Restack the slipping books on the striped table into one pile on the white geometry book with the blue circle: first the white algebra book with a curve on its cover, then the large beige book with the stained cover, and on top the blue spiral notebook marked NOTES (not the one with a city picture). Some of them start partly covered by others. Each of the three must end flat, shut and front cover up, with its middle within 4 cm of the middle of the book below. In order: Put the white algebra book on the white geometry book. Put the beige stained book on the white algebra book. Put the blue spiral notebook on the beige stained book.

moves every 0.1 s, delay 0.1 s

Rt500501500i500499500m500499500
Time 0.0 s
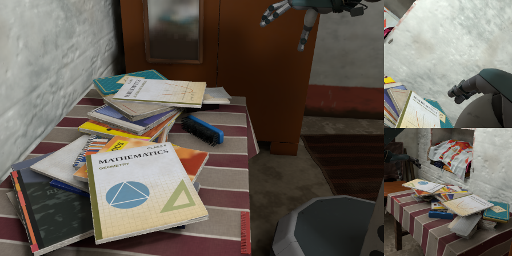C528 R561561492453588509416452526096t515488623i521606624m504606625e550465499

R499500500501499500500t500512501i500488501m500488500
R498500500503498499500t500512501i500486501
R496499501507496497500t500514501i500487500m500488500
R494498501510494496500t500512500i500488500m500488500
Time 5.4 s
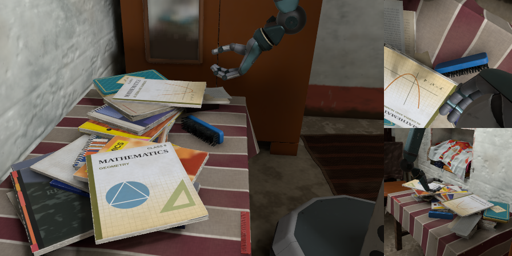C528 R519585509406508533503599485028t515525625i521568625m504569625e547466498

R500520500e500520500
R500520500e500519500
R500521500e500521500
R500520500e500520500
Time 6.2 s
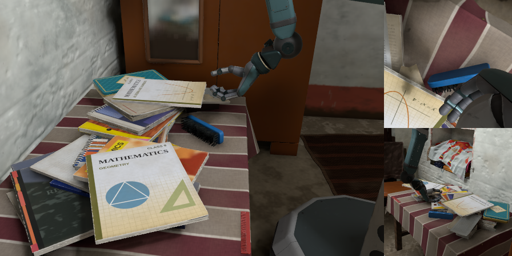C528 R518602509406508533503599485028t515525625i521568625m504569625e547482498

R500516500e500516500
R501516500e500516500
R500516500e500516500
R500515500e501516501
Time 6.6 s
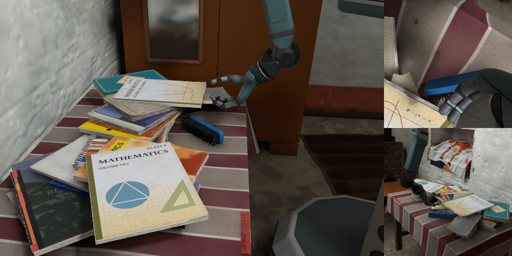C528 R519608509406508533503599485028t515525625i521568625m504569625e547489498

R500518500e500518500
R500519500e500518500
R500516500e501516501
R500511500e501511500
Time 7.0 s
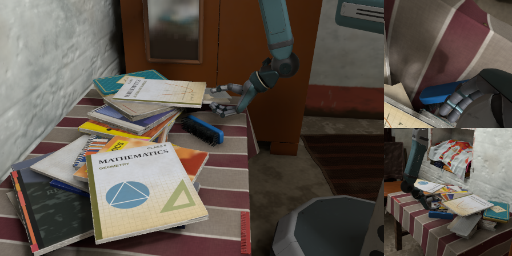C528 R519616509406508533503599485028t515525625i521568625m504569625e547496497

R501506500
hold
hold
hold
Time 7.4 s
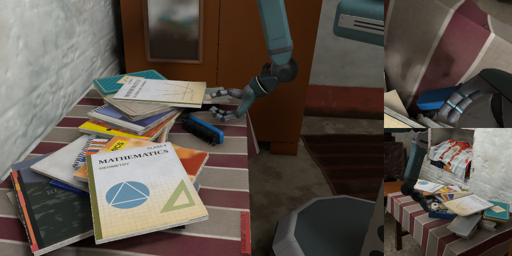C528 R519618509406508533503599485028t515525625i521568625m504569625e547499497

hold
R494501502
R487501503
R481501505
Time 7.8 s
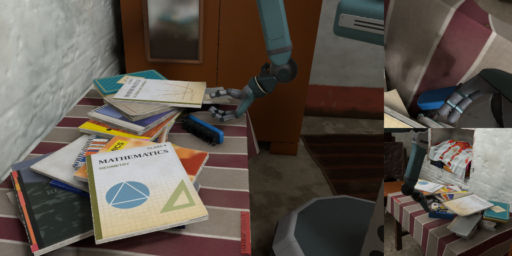C528 R517619510406508533503599485028t515525625i521568625m504569625e547499498

R479500505
R480500505
R484500504
R489501503
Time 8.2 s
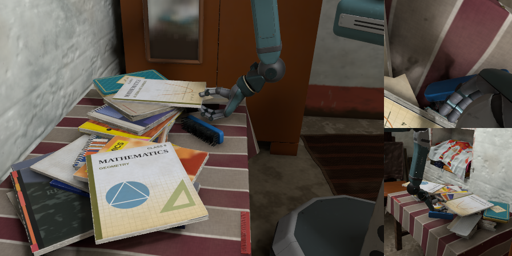C528 R509619512406507533503599485028t515525625i521568625m504569625e548498498

R491500503
hold
hold
hold
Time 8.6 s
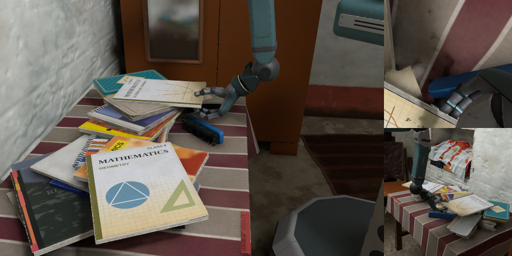C528 R506619513406508533503599485028t515525625i521568625m504569625e548497498

Rt500507500i500496501m500496501
hold
Rt500507500i500495500m500495500
Rt500505500i500493500m500494500
Rt500505500i500493500m500494500
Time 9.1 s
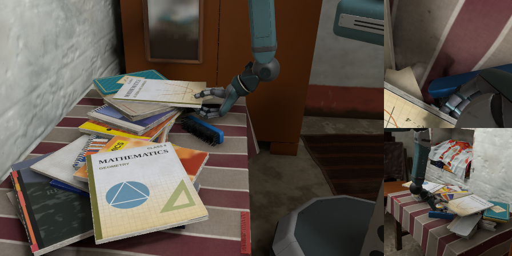C528 R506619513406508533503599485016t515532625i521563626m504564626e548497498

Rt500505500i500494500m500494500
Rt500505499i500493499m500494499
Ri500496499m500499499
Rt501504498i500496498m500498498
Rt501508497i499494498m500497498
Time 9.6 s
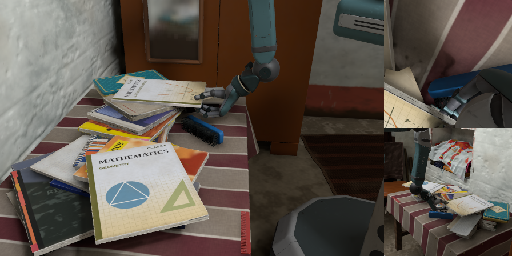C528 R506619513406508533503599485006t515536625i521557626m504559626e548497498

Rt501511496i499492497m500495498
R500500500t501510497
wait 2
R505499504500501500500
R511498508500502500500
R517497513500504500500
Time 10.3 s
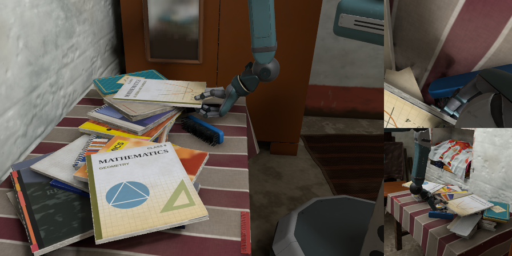C528 R507619513406508533503599485005t515537624i521556626m504558625e548497498

R522497515500505500500
R524497517500506500500
R524496516500506500500
R520497514500505500500
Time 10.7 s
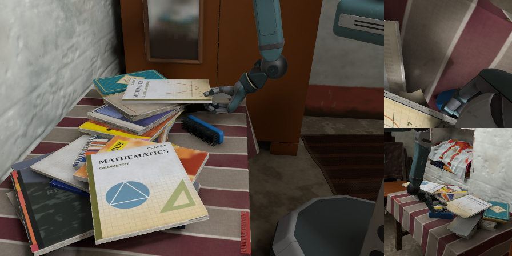C528 R515618519408508539502599485005t515537624i521556626m504558625e549497503

R516498511500504500500
R509499506
R504499503
hold
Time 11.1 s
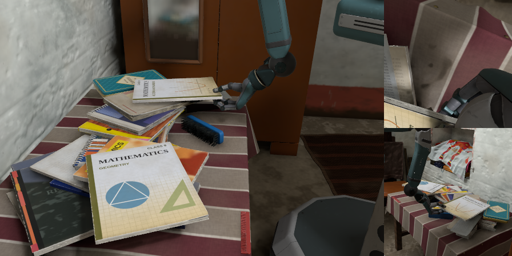C528 R521617523410508544501599485005t515537624i521556626m504558625e551497507

hold
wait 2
R500498500501500502500t502518493i499488495m500494498
R500495500501500504500t504528487i499481491m501491496
R501490500502500506500t504532485i499478490m501490496
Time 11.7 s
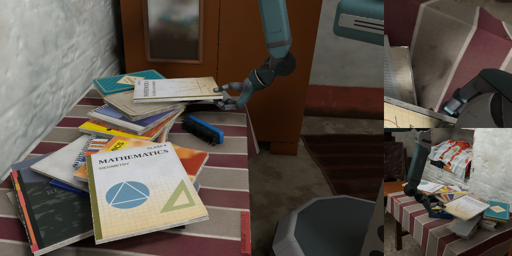C528 R521617523410507544501599485004t515537624i521556625m504558625e551497507

R502485500503500509500
R502481500505500513500
R502478500506500515500t504531484i499478489
R502476500506500516500i500479490
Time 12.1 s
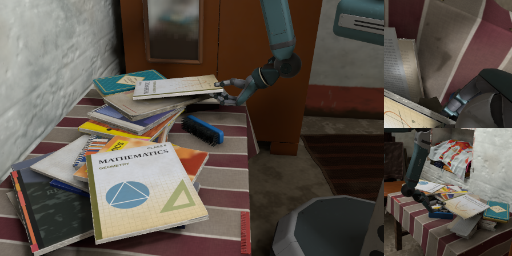C528 R522611523410495544489599489003t515538624i520555625m504557625e550498507

R502477500505501515500
R501481500504500513500
R501487500504500510500
R500493500
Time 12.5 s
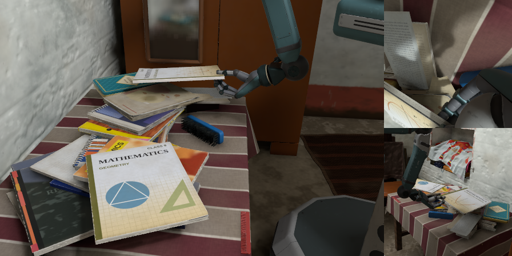C528 R522601523413476543471596495004t515536624i520554625m505556625e550501507

R500497501
hold
R500499500501500502500
R500499499501500503500
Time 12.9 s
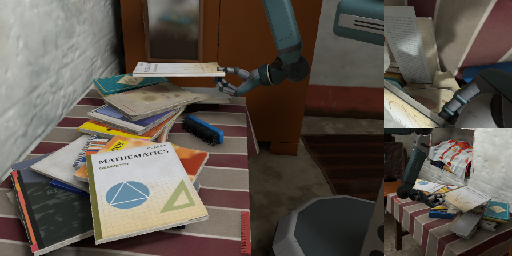C528 R522600523414472543468595497004t515536624i520555625m504556625e550502508

R498499496501499503500
R496500491501497502500
R492501483501495502500
R489501474501493502500
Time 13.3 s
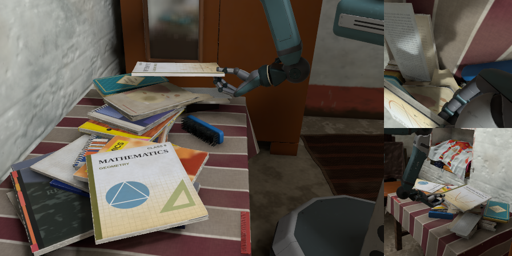C528 R522600521414471541467594497005t515536624i520555625m505556625e550502506

R486500466501491501500
R486500460501489501500
R486500456501488501500
R488500453501488501500t505534483i500481491m500493497
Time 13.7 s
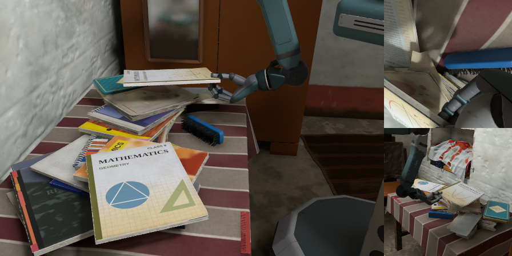C528 R516600508409471530468594493005t515536625i520555625m505556625e547502496

R489499450500487502500
R491499449500487502500
R493499448501487502500
R495498447501487502500
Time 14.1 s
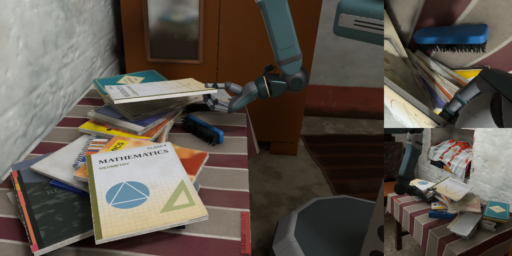C528 R512601488405471514469594487004t515536624i519555625m504556625e545502482

R497498447500487502500
R500499447500487502500
R502500448500487502500
R504501450500488502500
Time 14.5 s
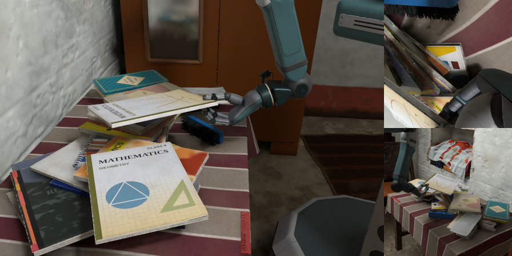C528 R511600466404471497472594482005t515536624i519555625m504556625e546502466

R506503453500488501500
R508505456501489501500
R509507461501490500500
R508509466501492499500
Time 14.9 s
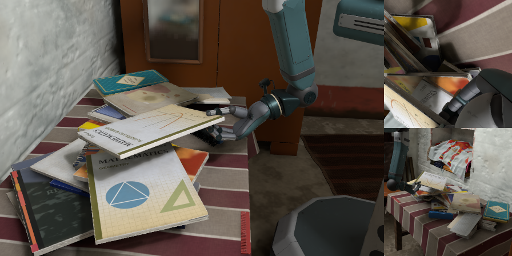C528 R513602447406472481476595478005t515536624i519555625m504556625e549502453

R507512475502494496500
R505516484503496493500
R503518492504498490500t503534483i501480490
R501519497505500488500
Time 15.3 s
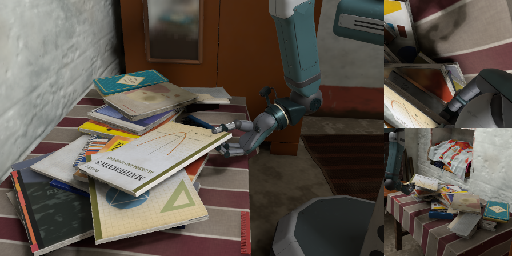C528 R516608436406480471485597480004t515536624i519555625m504556625e551503445

R500518500506500488500
R500517500506501488500
R500513500505501489500
R500509500504501491500
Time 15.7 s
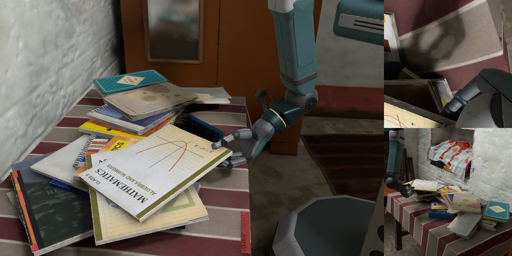C528 R516616435405498470502599487003t512538624i519555625m504558625e552500445

R500505500503501494500
R500503500502501496500t507531484i501478490m500489495
R500501500501501497500
hold
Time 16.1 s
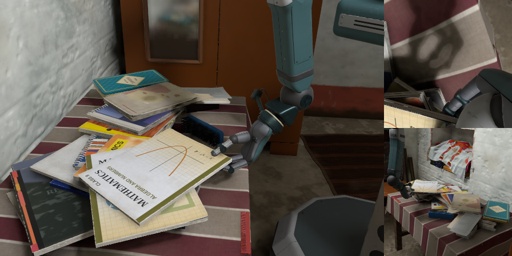C528 R516619435405509470512599491003t512540623i519556625m504559626e552498445

hold
hold
R500500500500500499500t503516494i500489496m501494498
Rt499500500i499500500m500499500
Rt500498500i500502500m500502500
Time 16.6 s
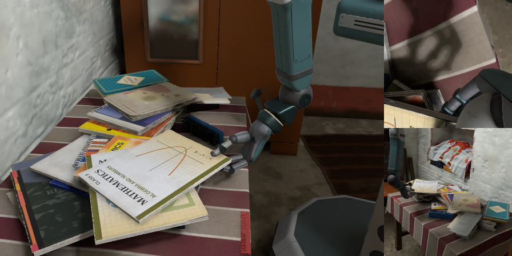C528 R516620435405511471514599491003t513540623i521557626m503559626e552497445

Rt500496500i500504500m500504500
Rt501489500i500510499m500509499
Rt502488501i500511499m501510499
Ri500508499m501506499
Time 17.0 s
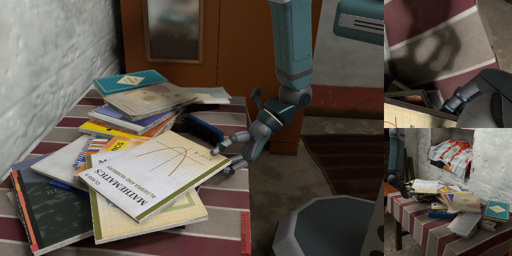C528 R516620435405511471515599491014t513534623i521562626m503564626e552497445

R501500500i501502500m501501500
Rm500498500
Rt501499500m500498500
R502500501i500499500
R505500502
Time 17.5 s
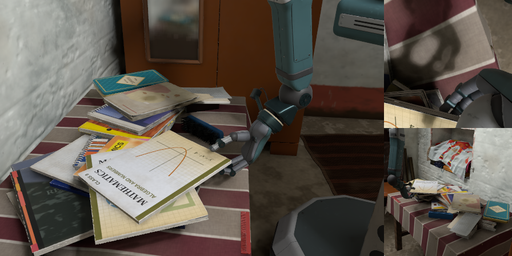C528 R516620435405511471515599491028t515526624i521569625m504569625e552497445

R510499504
R515499506
R516500506
R513500505
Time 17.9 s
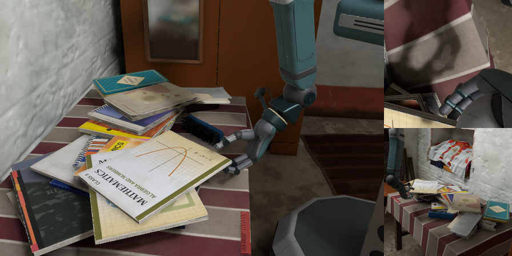C528 R519620436405512471515599491028t515525624i521568625m504569625e552497445

R508500503
hold
hold
hold
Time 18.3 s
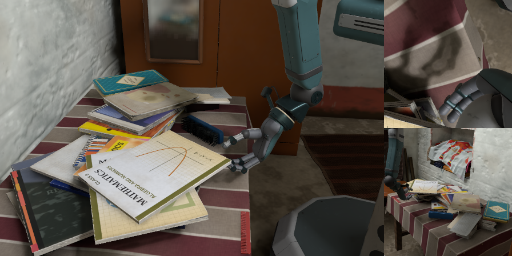C528 R523620438405512471515599491028t515525624i521568625m504569625e552498445

R499499503501501498500t500502500i500499500m500499500
R498497506502502494500t501508498i500495499m500497499
R496495511504503489500t500503500i500498500m500498500
R494494515506504486500t500508498i500495499m500496499
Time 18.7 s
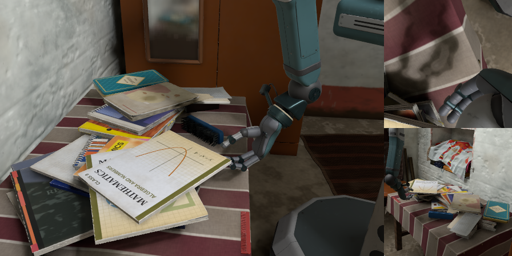C528 R523619439405517472520598493022t516529623i521565625m504567625e552496446

R492493516506504484500t499496501i500502501m500501500
R489493517506505483500
R484493516506505482500
R479493515506505482500
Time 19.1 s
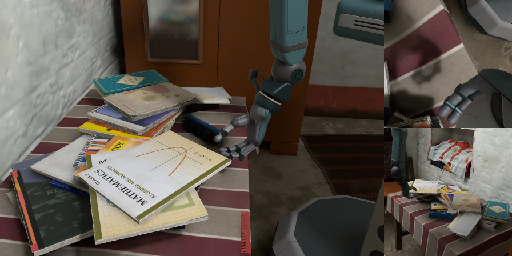C528 R519618446410540481541591499024t515528624i521566625m504567625e553483451

R476493514505505482500
R475493513505505483500
R478495508503503487500
R482496502502502492500
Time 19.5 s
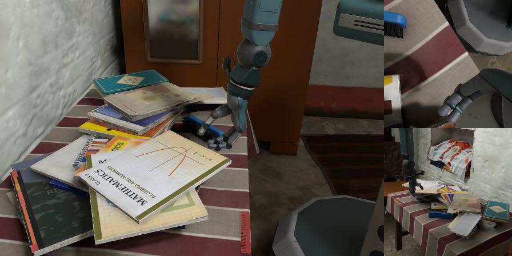C528 R510616452422561490562579502026t515526624i521567626m504567625e554475458

R487499497501500496500
R490499494
R492500492500499500500
R491500491500498500500
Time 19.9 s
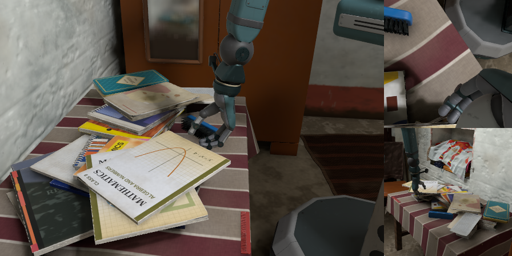C528 R505615450425566491566575503026t515526624i521567626m504568625e554475458

R491500491
R492500492500499500500
R494500494m500499501
R496500496
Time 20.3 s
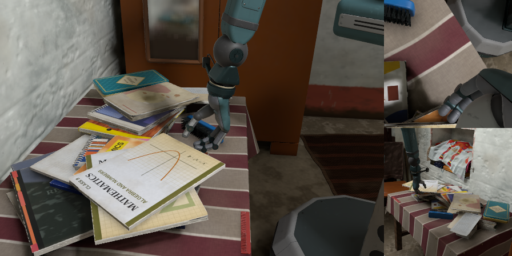C528 R502615447425566490566575504026t515526624i521567626m504568625e554477457

hold
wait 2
R501500502
R503500506500501501500t501499500i500502500m500502500
R506500515499502502500
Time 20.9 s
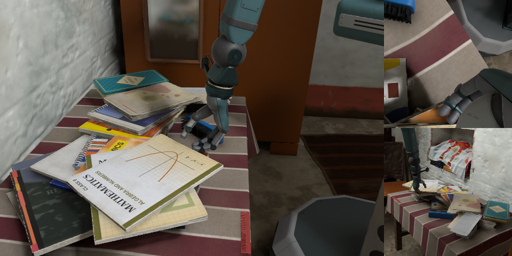C528 R501615446425566490566575504026t515526624i521567626m504567626e554477456

R509499524499505504500t500497500i500503499m500503499
R510499535498507507500i500502499
R510499543498509510500t500497500i500503500m500503500
R509500548498510512500
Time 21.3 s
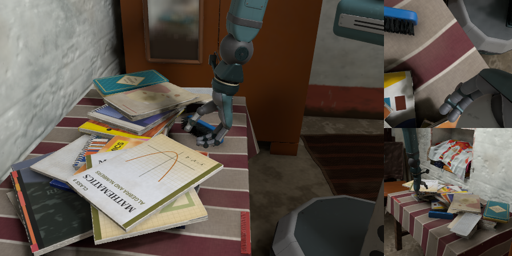C528 R504615455421561493561579499031t515524624i521570625m504570625e553475461

R508502551498512513500
R507504553499512513500
R506505553500512513500
R507506552500512513500
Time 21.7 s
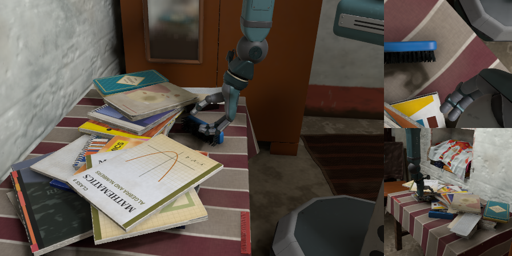C528 R507615476412546505546588489034t515522624i521572625m504572625e551477473

R508507552500513513500
R509508551501512513500
R508509549502512513500
R507510547502511512500
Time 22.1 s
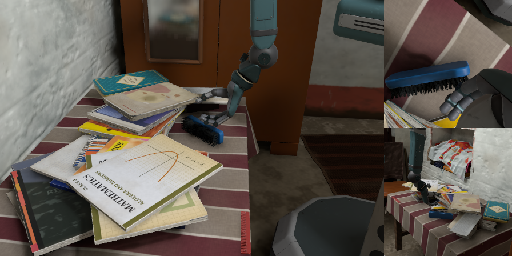C528 R509617497407530521526595483035t515522624i521572625m504572625e548485487

R506510544502511511500
R505510539503509510500
R504509533503507508500
R503507524502505505500
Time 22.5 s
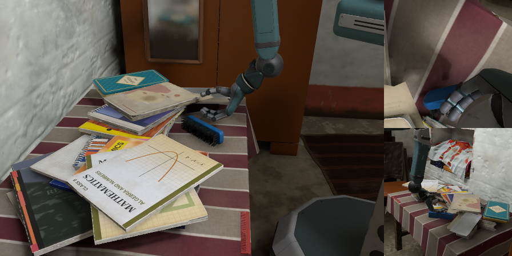C528 R511620515407514535508598483035t515522624i521572625m504572625e548496500

R502504515501504504500
R501502507
R501501503
hold
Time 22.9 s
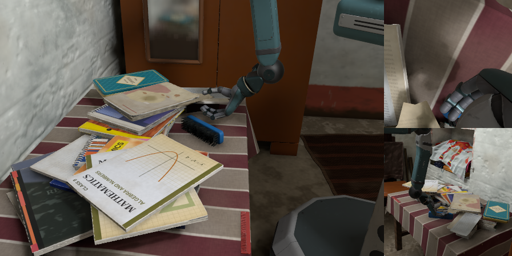C528 R512622522409507540501599485035t515522624i521572625m504572625e549501504

hold
R495499502
R490499504
R486499505
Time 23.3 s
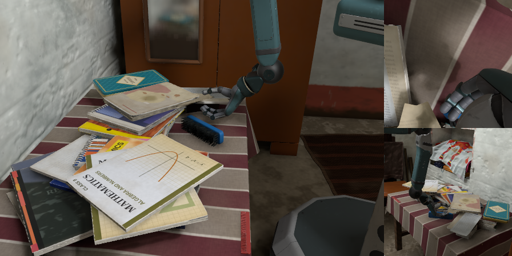C528 R512622522409507541501599485035t515522624i521572625m504572625e549501505

R485500506
R485500506
R486500505
R489500504
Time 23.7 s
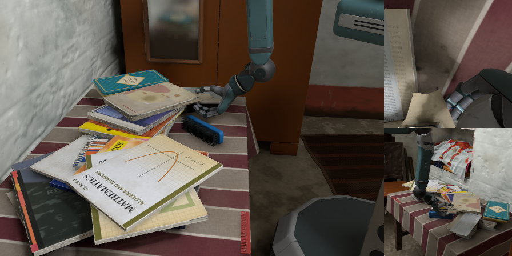C528 R506622525409507541501599485035t515522624i521572625m504572625e549500505

R492499503
hold
hold
hold
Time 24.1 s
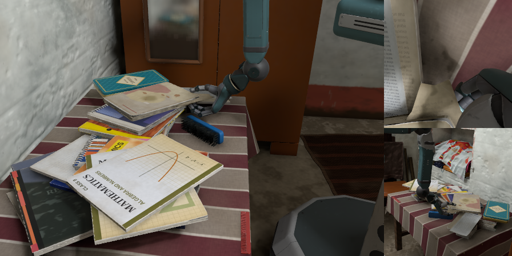C528 R502622526409507541501599485035t515522624i521572625m504572625e549500505

Rt500505500i500495500m500495500
hold
Rt500505500i500495500m500494500
Rt500504500i500495500m500494500
Rt500504500i500495500m500494500
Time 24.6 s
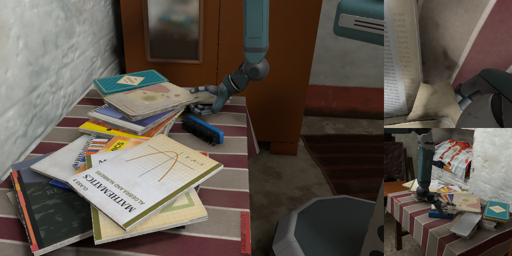C528 R502622526409507541501599485025t515527624i521567625m504567626e549500505

Rt500504500i500495500m500497500
R500500500t500504500i500495500m500500499
Rt500504500i500495500
Rt500504500i500500499
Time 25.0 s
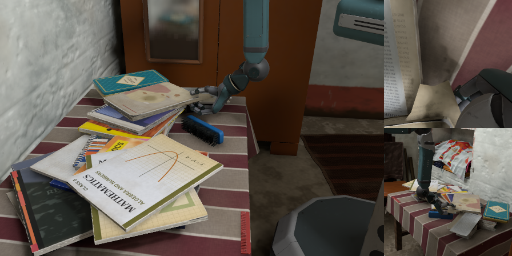C528 R502622526409508541501599485016t515531624i521562626m504564626e549500505

Rt500504500i500501499
Rt500505498i499493498m500498499
Rt501516494i499484496m500493498
Rt503527488i498477491m501489496
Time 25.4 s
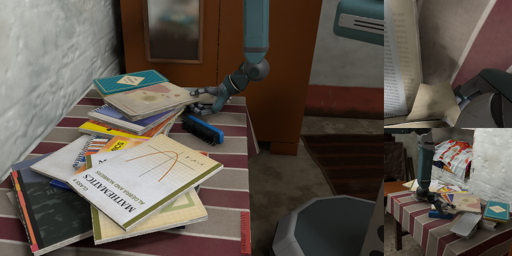C528 R502622526409507541501599485014t515534624i521562625m504564625e549500505

Rt504530486i498476490m501489496
hold
hold
hold
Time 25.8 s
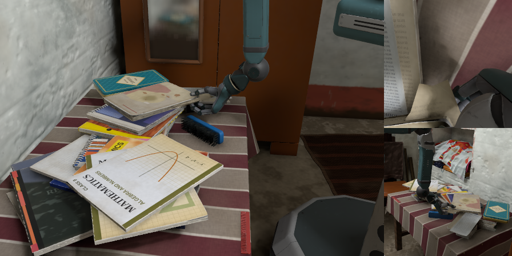C528 R502622526409508541501599485010t516535624i526559626m505562625e549500505

hold
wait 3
R501499503
Rt502531485i491477489
hold
